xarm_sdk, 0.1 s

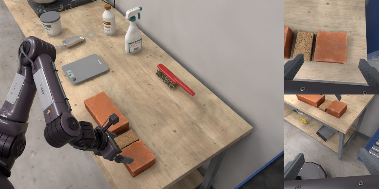R 367 -53 275, 7 74 -67, 100 -10 0, 110. L 413 342 164, 39 39 -84, 71 -71 0, 110. Camera 591 -121 975, -14 66 -74, 98 20 -1
right.set_servo_cartesian([366.7, -53.3, 275.3, -180.0, -48.2, 84.5])
right.set_gripper_position(850)
left.set_servo_cartesian([413.0, 341.9, 163.8, 180.0, -33.3, 45.0])
left.set_gripper_position(850)

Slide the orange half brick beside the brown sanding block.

finish()
